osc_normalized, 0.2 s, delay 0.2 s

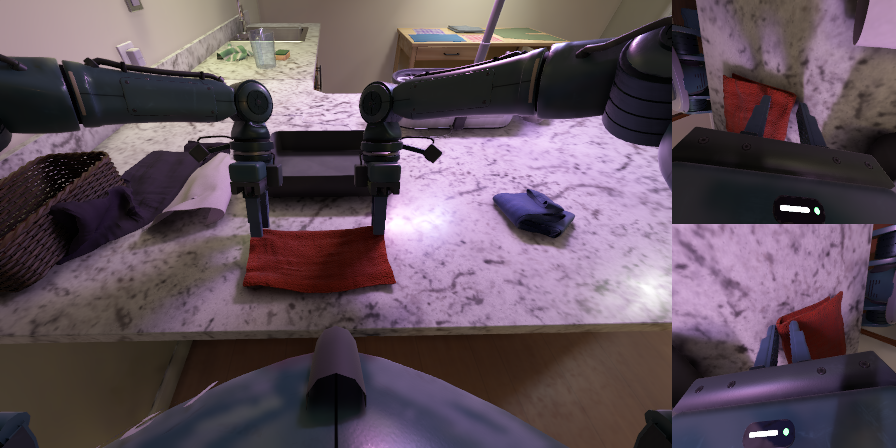R 448 -79 936, -42 -2 -91, -91 0 42, 17. L 443 142 939, -43 1 -90, 90 0 -43, 37. Base. Head 0 46. Camera 110 0 1286, 70 0 -72, 0 -100 0

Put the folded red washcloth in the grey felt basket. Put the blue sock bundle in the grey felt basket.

[0.039, -0.031, 0.184, 0.000, -0.153, 0.000, -0.36, 0.026, -0.010, 0.176, 0.000, -0.151, 0.000, 0.28, 0.000, 0.000, 0.000, 0.000, 0.000]
